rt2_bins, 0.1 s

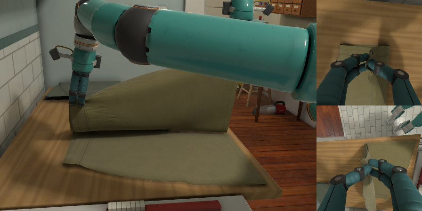R 418 -12 267, 10 -8 -99, -78 61 -13, 0, tips 0 -4 141, 12 6 144, -12 7 145. L 670 325 140, 20 10 -97, 78 -62 10, 0, tips 0 5 141, 12 -7 144, -12 -8 144. Base. Camera -53 730 412, 68 -66 -33, -69 -72 2

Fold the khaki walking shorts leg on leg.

0 128 128 128 128 128 128 255 128 128 128 128 128 128 128 128 128 128 128 128 128 128 128 255 128 128 128 128 128 128 128 128 128 128 128 128
